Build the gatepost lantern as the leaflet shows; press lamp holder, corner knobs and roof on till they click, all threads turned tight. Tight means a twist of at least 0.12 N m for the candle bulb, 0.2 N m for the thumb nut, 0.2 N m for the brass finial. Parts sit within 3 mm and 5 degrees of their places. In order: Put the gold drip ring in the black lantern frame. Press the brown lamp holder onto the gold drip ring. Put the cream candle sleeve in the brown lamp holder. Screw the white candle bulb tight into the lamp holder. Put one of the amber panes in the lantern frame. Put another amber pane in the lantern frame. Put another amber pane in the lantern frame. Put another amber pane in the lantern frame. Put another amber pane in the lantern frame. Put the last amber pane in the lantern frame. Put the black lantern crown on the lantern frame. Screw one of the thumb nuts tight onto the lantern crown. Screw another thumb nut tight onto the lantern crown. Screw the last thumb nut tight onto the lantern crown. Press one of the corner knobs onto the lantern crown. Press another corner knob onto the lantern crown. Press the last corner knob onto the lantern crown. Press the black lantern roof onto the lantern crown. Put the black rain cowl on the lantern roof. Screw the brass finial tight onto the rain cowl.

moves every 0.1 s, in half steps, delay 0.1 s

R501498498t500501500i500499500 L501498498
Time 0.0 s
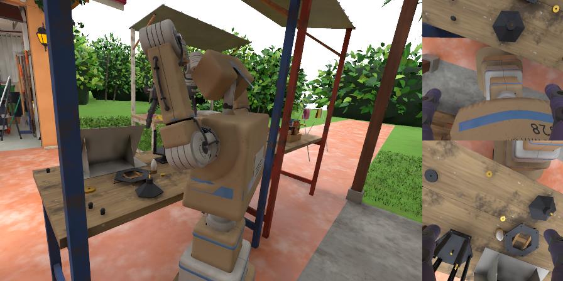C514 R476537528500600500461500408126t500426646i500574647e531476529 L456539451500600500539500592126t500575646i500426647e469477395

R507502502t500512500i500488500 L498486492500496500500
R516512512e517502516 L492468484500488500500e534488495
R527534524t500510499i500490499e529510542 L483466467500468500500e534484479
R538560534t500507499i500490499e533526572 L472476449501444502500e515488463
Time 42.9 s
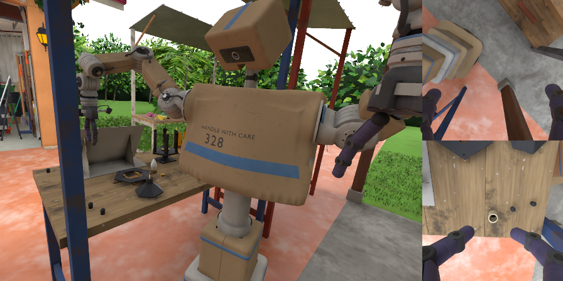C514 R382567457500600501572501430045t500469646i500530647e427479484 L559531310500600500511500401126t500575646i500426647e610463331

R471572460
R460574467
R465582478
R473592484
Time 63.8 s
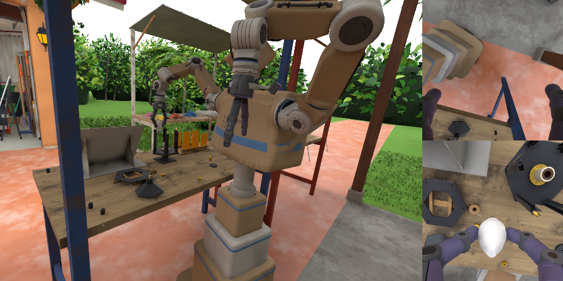C514 R428561562499600499562502578029t500476646i500522647e477470579 L522531378500600500460500408126t500575646i500426647e577463370

R513448612504512499500e530492511
R512458609504510499500e517500510
R514472600501508498500e506502507
R510496580502506499500
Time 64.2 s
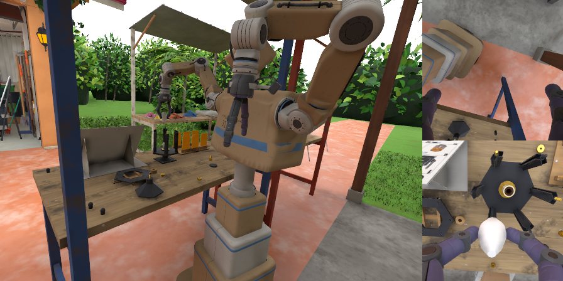C514 R430551585499600499568502573029t500476646i500522647e486469584 L522531378500600500460500408126t500575646i500426647e577462370

R507514558
R507526533504502499500
R505524513
R502514501
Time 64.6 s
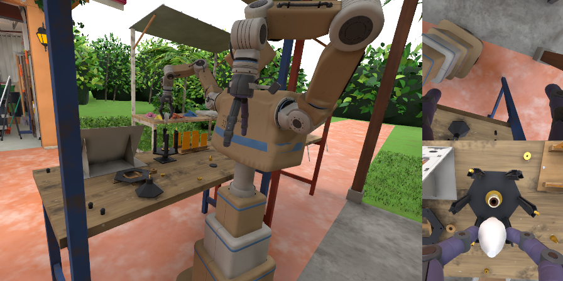C514 R431555595500600499570500571029t500476646i500522647e485472586 L522531378500600500460500408126t500575646i500426647e577462370

hold
hold
R504496501
R504500501
R504522501
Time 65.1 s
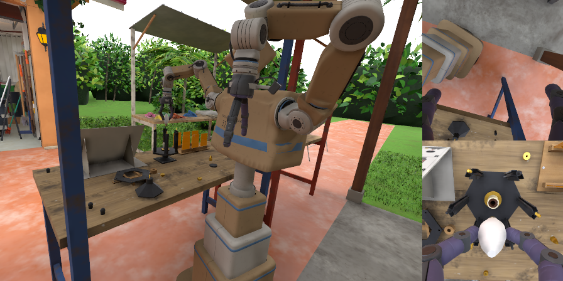C514 R431557595500600500570500571029t500476646i500522647e485473587 L522531378500600500460500408126t500575646i500426647e577462370

R505546503501500502500
R505568503
R504578501499500504500
R504574499
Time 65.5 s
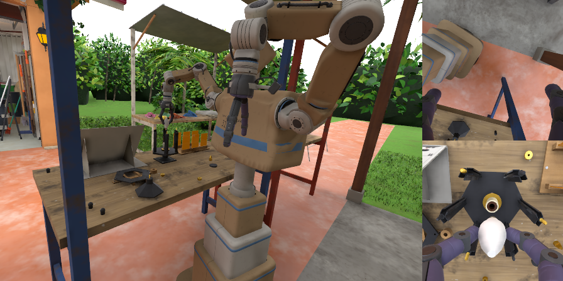C514 R431566596500600500570500571029t500476646i500522647e484478591 L522531378500600500460500408126t500575646i500426647e577462370

R503558497
R503542497
R504526499
R502512499
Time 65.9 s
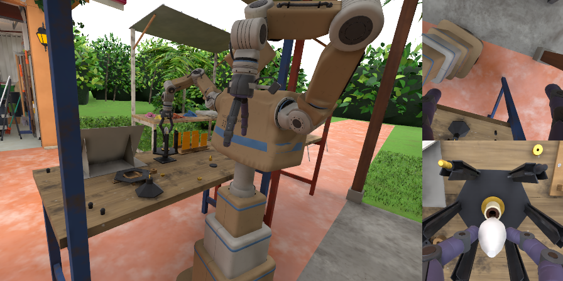C514 R431580596498600499570502571029t500476646i500522647e482485595 L522531378500600500460500408126t500575646i500426647e577462370

R504502499
hold
hold
R502514499499498498500
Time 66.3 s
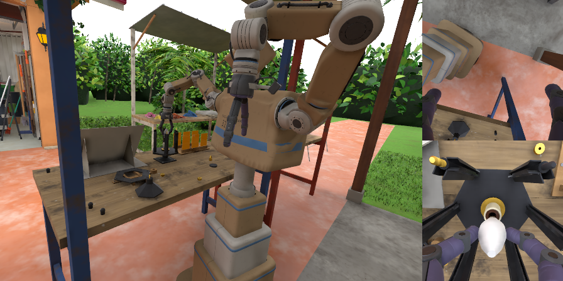C514 R431583596498600499570502571029t500476646i500522647e482486595 L522531378500600500460500408126t500575646i500426647e577462370

R502530499
R502530499
R502522499
R504510499
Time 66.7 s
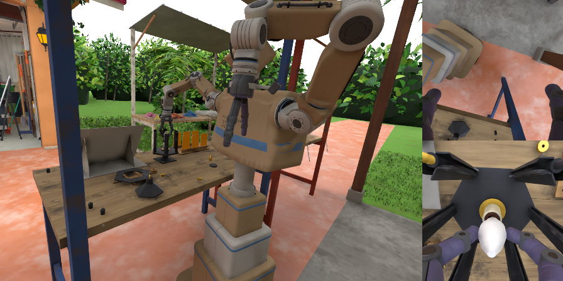C514 R431588596499600499569501572029t500476646i500522647e480489596 L522531378500600500460500408126t500575646i500426647e577462370

R504502499
hold
hold
R504498499500548500500t500512496i500483494
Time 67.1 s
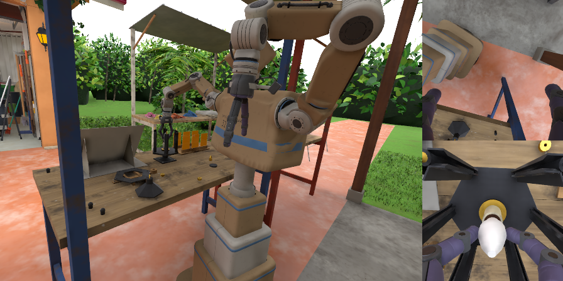C514 R431589596499600499569501572029t500476646i500522647e480490596 L522531378500600500460500408126t500575646i500426647e577462370

R504498499500596500500
R504498499500616500500t500513496i500482494
R504498499500616500500i500481493
R503498497500616500500
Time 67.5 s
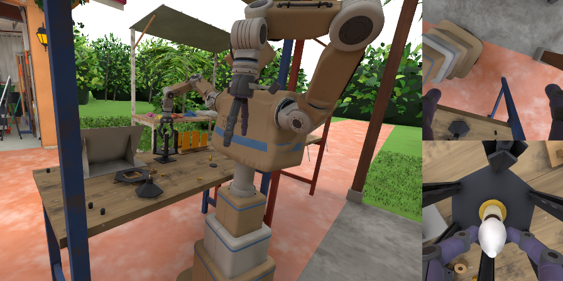C514 R431590596499600500597501523029t500476646i500522647e481493598 L522531378500600500460500408126t500575646i500426647e577462370

R503498497500618500500
R504498499500616500500
R502498499500614500500
R502498499500616500500
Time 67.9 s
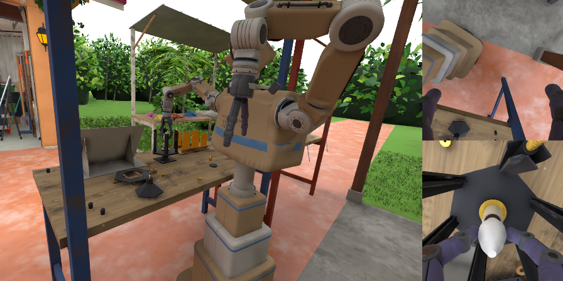C514 R431590596499600500581501441029t500476646i500522646e481497599 L522531378500600500460500408126t500575646i500426647e577462370

R503498497500616500500
R501498498500618500500e494510500
R502498499500616500500e493498496
R502498499498616501500
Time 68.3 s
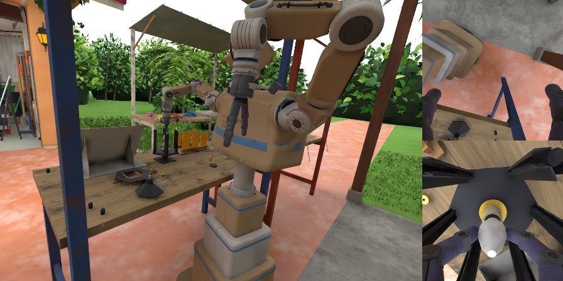C514 R431590596500600501506501400029t500476646i500522646e481500600 L522531378500600500460500408126t500575646i500426647e577463370

R502498499501618502500e495498497
R502498499501616502500
R502498499500618500500e495500497
R502498499498616501500
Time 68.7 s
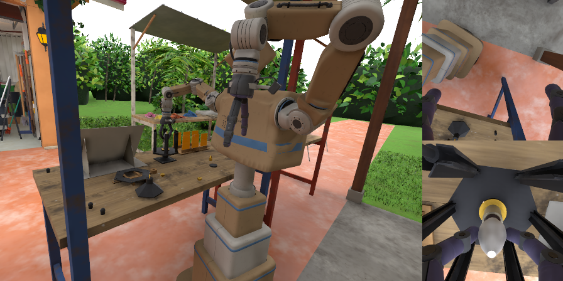C514 R431590596500600501428501431029t500476646i500522646e480499600 L522531378500600500460500408126t500575646i500426647e577463370

R502498499500618500500e495498497
R502498499500618500500
R502498501500616500500t500510497i500486496
R502498501501616502500t500503499i500495499
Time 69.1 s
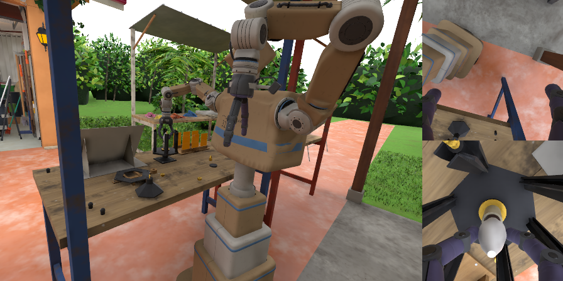C514 R431590596501600500401501510029t500476646i500522646e480499599 L522531378500600500460500408126t500575646i500426647e577463370

R504498501501608502500t500499500i500501500
R504498501500568500500t500497500i500503500
R504498499500524500500t500496500i500504500
hold
